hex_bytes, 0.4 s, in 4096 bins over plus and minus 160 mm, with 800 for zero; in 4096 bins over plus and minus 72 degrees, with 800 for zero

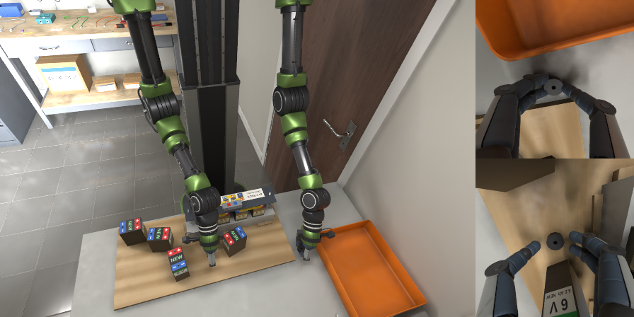R -58 863 349, 0 100 0, -20 0 98, 44, tips 0 -31 145, 12 30 146, -12 30 146. L 277 885 377, 0 100 0, -6 0 -100, 18, tips 0 18 144, 12 -17 145, -12 -17 145. Base. Camera 901, 3 73 68, 100 -4 0

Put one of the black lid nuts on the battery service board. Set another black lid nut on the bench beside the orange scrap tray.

79987B38E7FB7FF7DC9F58008008008007FB80E800800800800800800800800800FA580080E8078008008008007F380B800800800
